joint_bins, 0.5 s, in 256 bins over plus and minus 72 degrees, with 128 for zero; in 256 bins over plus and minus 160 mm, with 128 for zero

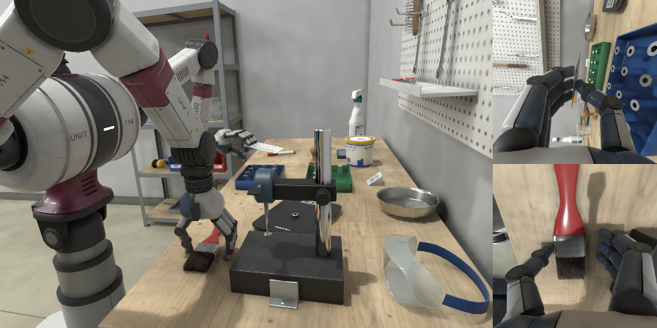R joints 130 4 43 118 -64 -35 78, 399 -19 20, -1 7 -100, 99 11 0, 72, tips 0 -46 145, 23 44 147, 0 44 147, -23 44 147. L joints 146 46 -57 130 -81 99 -4, 382 476 143, 97 -22 -5, -5 1 -100, 0, tips 0 8 144, 23 -6 146, 0 -6 146, -23 -6 146. Torso joints 223. Camera 663 -597 387, -26 93 -27, 97 25 -7

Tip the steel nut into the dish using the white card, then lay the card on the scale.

128 128 128 128 128 128 128 118 128 134 128 128 122 128 128 122 128 128 121 128 128 128 128 128 128 128 128 0 128 128 128 128 128 128 128 128 128 128 128 128 128
